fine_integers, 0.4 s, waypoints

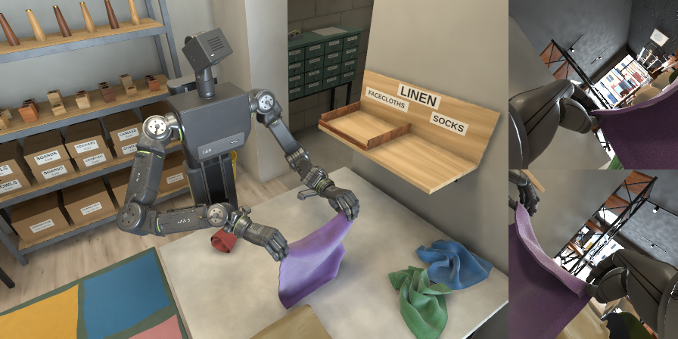R 617 -52 225, 54 31 -78, 68 40 62, 1, tips 13 36 102, 17 49 105, 3 49 104, -11 45 102, -23 47 92. L 617 189 224, 82 -3 -57, -57 3 -82, 1, tips 13 -35 103, 17 -48 105, 4 -50 104, -11 -45 102, -23 -47 91. Base. Camera 1081 -342 907, -73 36 -58, 49 87 -8
61653,-5177,22459,13373,23358,8082,84,1264,3576,10214,1733,4907,10488,347,4933,10425,-1057,4522,10225,-2272,4699,9176,61670,18876,22412,-16066,16823,-8730,131,1294,-3510,10278,1733,-4849,10471,375,-4955,10411,-1070,-4465,10228,-2309,-4666,9133,0,0,0

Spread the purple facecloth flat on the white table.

55824,-5346,17459,13413,23608,7849,33,1382,4107,10008,1769,4457,10380,365,4834,10414,-1059,4600,10226,-2263,4697,9177,55841,18707,17412,-16100,17081,-8661,0,1369,-4096,10070,1774,-4372,10329,377,-4850,10372,-1070,-4531,10223,-2306,-4662,9134,26,6,3
